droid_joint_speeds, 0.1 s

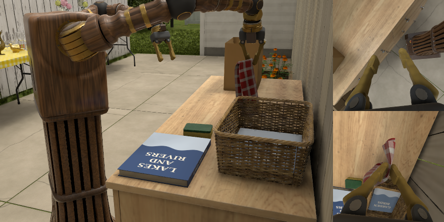R joints 115 29 51 50 129 73 -36, 649 -310 1049, 18 14 -97, 73 -69 3, 3. L joints 109 43 73 100 119 57 -35, 494 111 1017, 6 -50 -87, -99 -12 0, 51. Torso joints 391. Camera -155 -1282 1279, 40 86 -32, 90 -43 -3

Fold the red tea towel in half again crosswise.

[-0.06, 0.28, 0.22, 0.17, 0.29, 0.01, -0.04, 1.00, 0.00, -0.01, 0.00, -0.01, 0.00, 0.00, 0.00, 0.49, 0.000]
